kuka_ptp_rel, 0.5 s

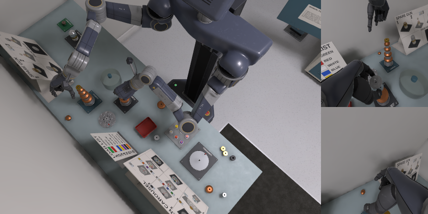R joints 43 98 -83 76 61 -79 94, 659 -277 275, 27 23 -94, 63 -78 -1, 48, tips 15 4 125, 15 89 126, 6 43 74, -10 41 66, -21 39 59. L joints -3 56 -58 101 26 -90 73, 433 -148 185, -6 -39 -92, -99 16 0, 20, tips 15 -22 124, 16 -68 125, 6 -45 63, -10 -43 56, -22 -42 51. Torso joints 598. Base. Camera 633 339 1300, -23 -24 -94, -71 71 0

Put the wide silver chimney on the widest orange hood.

R: GRIP(47.9)
L: PTP_REL {A1 3.95, A2 -9.63, A3 -7.22, A4 -2.68, A5 -7.79, A6 10.37, A7 -0.47}
L: GRIP(4.7)
